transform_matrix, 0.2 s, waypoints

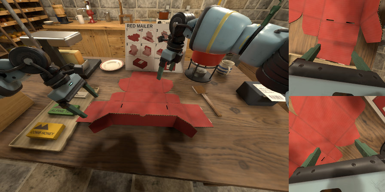R 662 -109 111, 4 13 -99, 77 -64 -6, 110. L 480 231 73, -3 -41 -91, -100 5 1, 100. Base. Head 0 46. Camera 225 1 389, 69 0 -72, 0 -100 0
right matrix: 0.640 0.767 0.035 0.662 0.758 -0.638 0.132 -0.109 0.124 -0.058 -0.991 0.111; gripper: 0.110
left matrix: -0.041 -0.999 -0.031 0.480 -0.911 0.050 -0.410 0.231 0.411 0.011 -0.911 0.073; gripper: 0.100
base: 0.000 0.000 0.000
head: 0.002 0.805

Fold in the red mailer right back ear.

right matrix: 0.446 0.894 0.045 0.687 0.865 -0.443 0.236 -0.119 0.231 -0.067 -0.971 0.110
left matrix: -0.040 -0.999 -0.029 0.485 -0.907 0.049 -0.419 0.241 0.420 0.009 -0.907 0.034
head: 0.004 0.807
